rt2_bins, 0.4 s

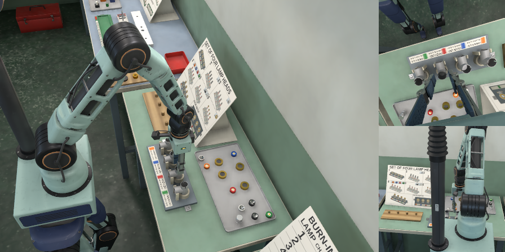R 404 83 104, -1 0 -100, -4 100 0, 40. Base. Camera 203 -697 1182, 20 65 -73, 97 -25 4

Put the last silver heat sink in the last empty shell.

0 131 124 135 128 128 128 182 128 128 128
